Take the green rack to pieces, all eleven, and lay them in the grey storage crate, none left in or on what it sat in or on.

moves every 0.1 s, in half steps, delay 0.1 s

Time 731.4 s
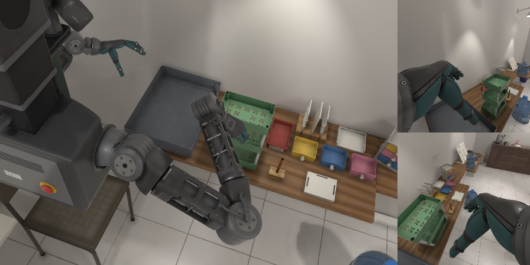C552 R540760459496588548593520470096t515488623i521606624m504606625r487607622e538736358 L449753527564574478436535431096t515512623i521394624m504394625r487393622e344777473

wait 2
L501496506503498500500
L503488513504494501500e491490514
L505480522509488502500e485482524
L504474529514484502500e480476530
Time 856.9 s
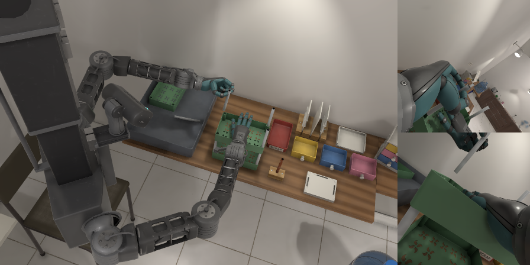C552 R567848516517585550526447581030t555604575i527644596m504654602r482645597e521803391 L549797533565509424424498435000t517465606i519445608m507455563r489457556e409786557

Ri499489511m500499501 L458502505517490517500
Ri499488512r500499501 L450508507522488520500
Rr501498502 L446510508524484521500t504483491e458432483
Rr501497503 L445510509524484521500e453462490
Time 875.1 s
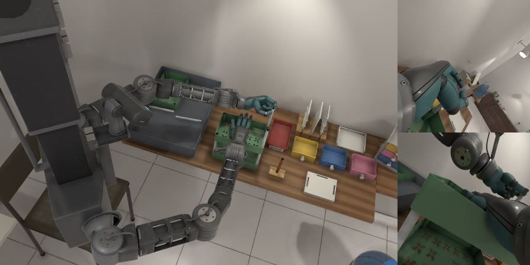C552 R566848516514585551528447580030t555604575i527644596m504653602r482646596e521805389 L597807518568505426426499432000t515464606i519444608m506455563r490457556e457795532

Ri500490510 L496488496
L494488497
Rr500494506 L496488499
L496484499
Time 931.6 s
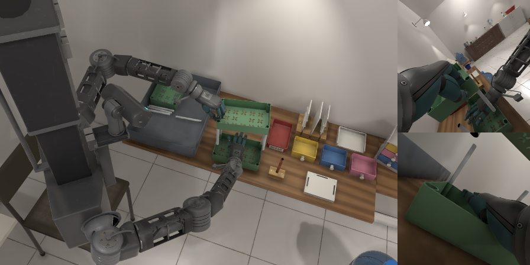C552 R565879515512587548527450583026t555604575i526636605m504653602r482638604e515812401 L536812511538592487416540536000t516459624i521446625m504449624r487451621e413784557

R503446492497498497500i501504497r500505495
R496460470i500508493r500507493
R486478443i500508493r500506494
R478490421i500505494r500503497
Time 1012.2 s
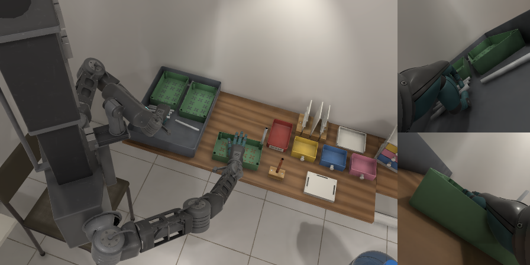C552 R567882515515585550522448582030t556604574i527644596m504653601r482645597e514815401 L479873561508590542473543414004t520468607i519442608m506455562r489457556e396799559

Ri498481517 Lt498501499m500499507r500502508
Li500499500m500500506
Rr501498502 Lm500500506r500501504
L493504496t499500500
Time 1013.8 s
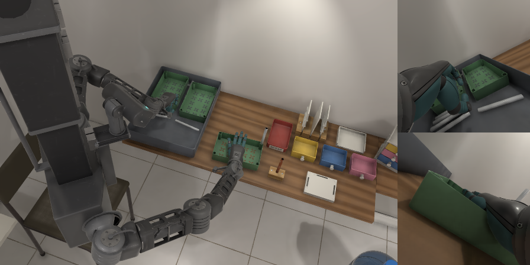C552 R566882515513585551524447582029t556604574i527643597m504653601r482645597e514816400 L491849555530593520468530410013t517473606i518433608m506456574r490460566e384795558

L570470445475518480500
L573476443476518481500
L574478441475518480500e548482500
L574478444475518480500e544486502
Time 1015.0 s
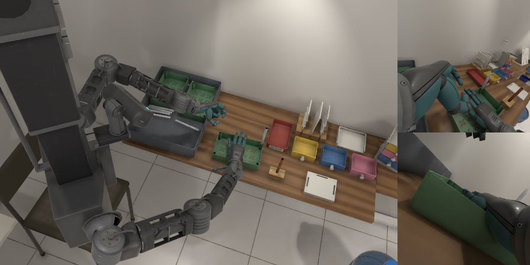C552 R566882515513585551524447582029t556604574i527643597m504653601r482647596e515816400 L546833524564563456442503419013t517473606i518433608m506456574r490460566e414792557

Ri498484515r500494506 L581524496478512474500
L581526496476510473500
L581524496476510473500
Rr500495505 L579528495476510476500
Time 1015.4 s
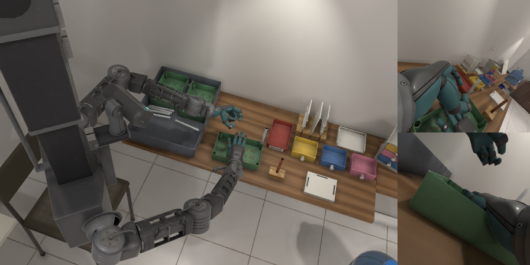C552 R566882515513585551524448582029t556604574i527644596m504653601r482645597e515816400 L565836523569541441435501424013t517473606i518433608m506456574r490460566e426803553

R485548490 L581526496476510476500
Rr500495506 L578528496476510476500
Ri499483516r500494506 L574528498478508477500
Rr500495506 L557526498483504483500
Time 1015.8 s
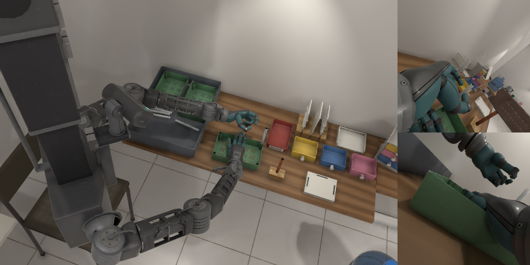C552 R566882515513585551524448582030t556604574i527644596m504653601r482645597e514816400 L584839522569516429428500430013t517473606i518433608m506456574r490460566e441818542

L534520497489502489500
L513514499493500493500
L500510497497500497500
L494508497
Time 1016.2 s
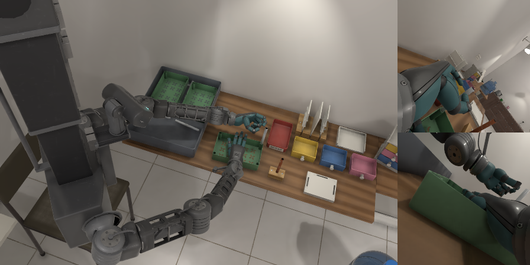C552 R566882515513585551524447582029t556604574i527644597m504653601r482645597e514816400 L592841522568505427427501432013t517473606i518433608m506456574r490460566e453824530

Ri498483516
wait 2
Ri499483515
Ri499484515r500495505
Ri499483515
hold
L493506496
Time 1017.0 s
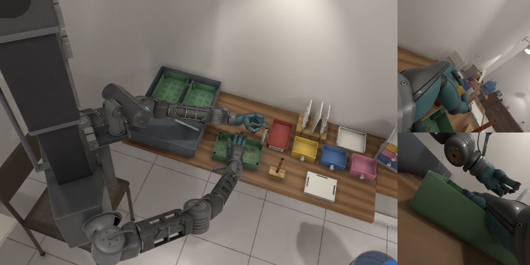C552 R566882515513585551524447581029t556604574i527643597m504653601r482644598e514816400 L592841522568505427427501432013t517473606i518433608m506456574r490460566e453824529

hold
Rr500496505
L497506491
L502506484
L509506477
Ri498484514 L512506475
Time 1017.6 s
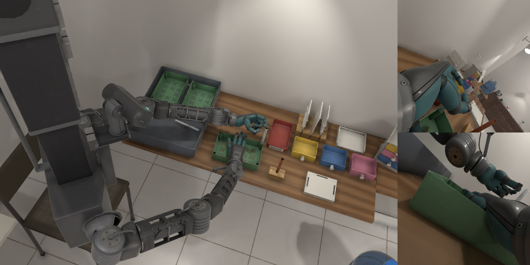C552 R566882515513585551524447581029t556604574i527643597m504653601r482645597e514816400 L593841521568505427427501432013t517473606i518433608m506456574r490460566e454824528

L509506477
L504506484
hold
hold
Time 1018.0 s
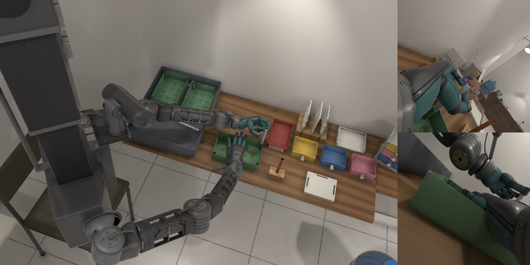C552 R566882515513585551524447582029t556604574i527643597m504653601r482645597e514816400 L596841518568505427427501432013t517473606i518433608m506456574r490460566e458823524

Lt500498500i500502500
Lt500495500i500505500
Rr500494506
Ri499484515 Li500505500
Lt500498500i501505500
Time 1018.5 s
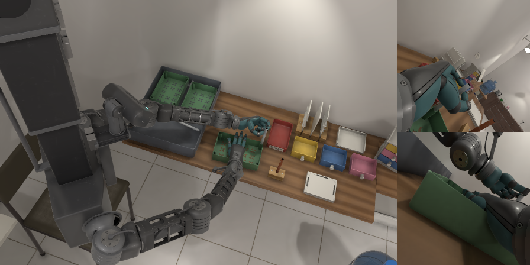C552 R566882515513585551524447582029t556604574i527643597m504653601r482645597e514816400 L596841518568505427427501432008t517470606i518437608m506456574r490460566e458823524

Ri499485515 Li501505500
Ri499485515 Lt500498500i500503500
Lt500497500i500499500
Ri499486514 Lt500496500
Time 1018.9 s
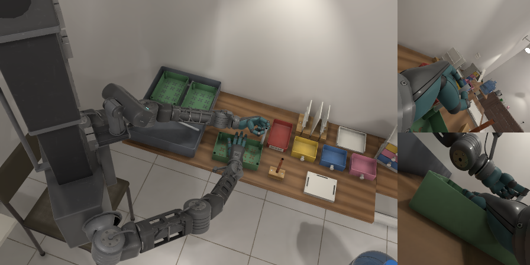C552 R566882515513585551524447582030t556604574i527644596m504653601r482644598e514816400 L596841518568505427427501432003t517467606i518441608m506456574r490460566e458823524

Ri499485515
Lt500501499i500502499
L493506496t500499498i500505498m500500499r501500499
Lt501496497i501507497m500500497r501500497
Ri499484515 Lt501495497i501507496
Lt501495498i501507497m500500497r500500497
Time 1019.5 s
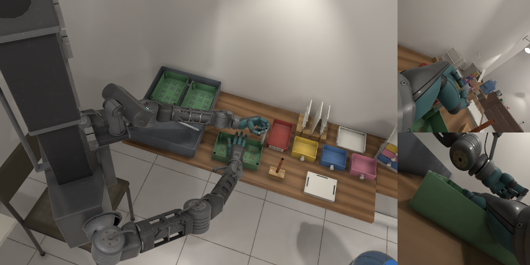C552 R566882515513585551524447582030t556604574i527645596m504653601r482644598e514816400 L596841518568505427427501432000t517464605i518442608m506456573r490460565e458823524

Lm500500497r500500497
Ri499484514 Lm500500497
Ri498483514 Lm500500497r500500497
Rr500496505 Lt500495498m500500497r500500497
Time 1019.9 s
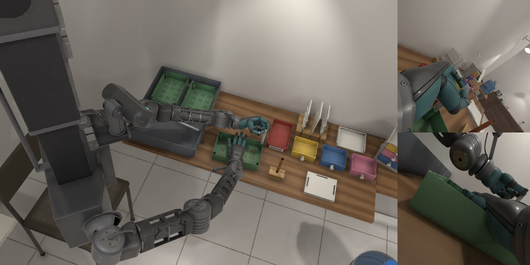C552 R566882515513585551524447582029t556604574i527643597m504653601r482644598e514816400 L596841518568505427427501432000t518464605i518442608m507456569r490460561e458823524

Ri498483514 Lt500494497m500500497
Ri499485514 L493502493t501490495i502511494m500500497r500499498
L496496493t502487492i503514491
L500492497496500504500t502487493m500499498
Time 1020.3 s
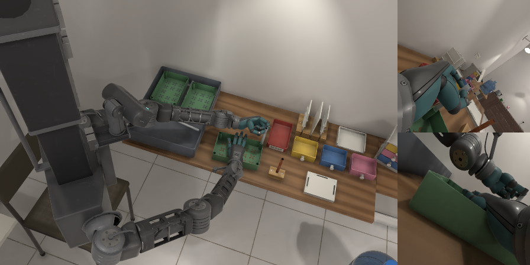C552 R566882515513585551524447582029t556604574i527642597m504653601r482646597e514816400 L596841518568505427427501432000t517464605i518442608m507456565r490459558e458823524

L504490501490500510500t502486493i503515491r499499499
Ri498483515 L500490500494500506500
L492494491506500494500r500499499
Ri499483516m500500501r500494507 L483498486513500487500
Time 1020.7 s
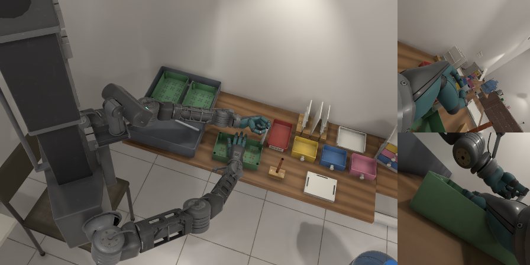C552 R566882515513585551524448582029t556604574i527643596m504653601r482646596e514816400 L597840518568505427427496432000t515463605i519443608m507455563r490458557e459820524

Ri499483516 L483500486514500486500
L490500493506500494500
Ri499483515m500499501 L499496499494500506500
Rr500495506 L506496506489500514500
